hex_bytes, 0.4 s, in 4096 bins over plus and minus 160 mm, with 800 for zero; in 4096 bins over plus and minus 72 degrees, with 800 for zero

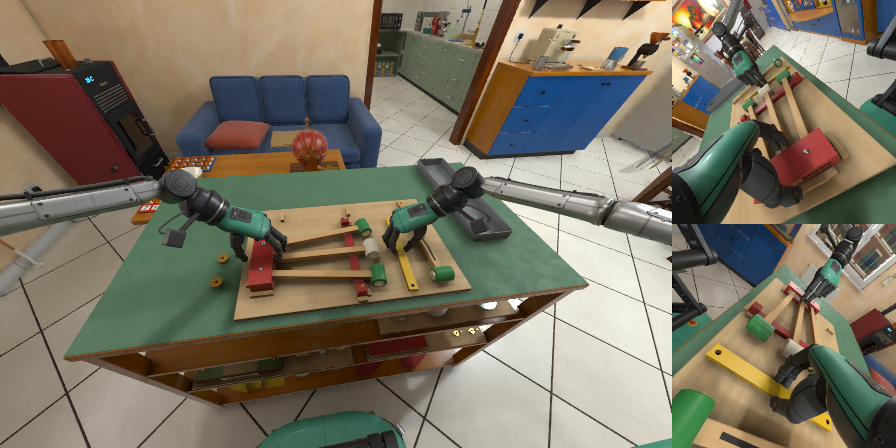R 175 456 373, -5 100 0, -100 -5 -6, 18, tips 16 26 125, 24 59 125, 6 59 125, -10 40 60, -21 39 54. L -168 430 323, 2 100 -1, -99 2 -15, 63, tips 15 -7 125, 23 -86 126, 6 -86 125, -10 -40 65, -21 -38 58. Base. Head -8 37. Camera 485, 1 71 71, 100 -2 0

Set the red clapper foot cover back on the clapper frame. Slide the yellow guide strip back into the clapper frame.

8078027FA800800800F7F80080080080080080080080080080180B7ED7FB80A7F18328A86568017FB75D59E7FF7F38008008008008008008008018028177FF7F4817800800800800800
